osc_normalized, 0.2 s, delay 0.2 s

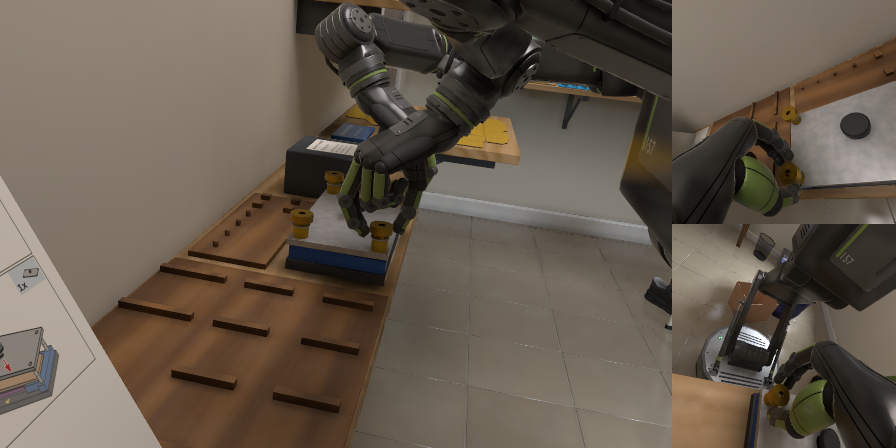R 387 -145 73, -1 1 -100, -94 35 2, 27, tips 15 25 125, 24 67 126, 6 68 126, -10 40 66, -21 39 60. L 391 38 77, 0 0 -100, -93 -37 0, 28, tips 15 -25 124, 24 -67 126, 6 -68 125, -10 -40 66, -21 -39 60. Base. Camera 330 717 327, 15 -92 -35, -98 -20 10

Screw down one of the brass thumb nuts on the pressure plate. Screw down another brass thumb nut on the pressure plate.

[-0.003, 0.000, 0.000, 0.000, 0.000, 0.000, 0.85, 0.007, 0.043, -0.013, -0.005, -0.016, -0.008, 0.000, -0.012, -0.009, 0.000, 0.000, -0.009, 0.000, -0.002, -0.008, 0.000, 0.001, 0.002, -0.002, 0.001, 0.009, 0.84, 0.002, -0.037, -0.009, -0.003, 0.013, -0.009, 0.001, 0.004, -0.009, 0.000, 0.001, -0.006, 0.000, 0.000, 0.000, 0.000, 0.000, 0.000]
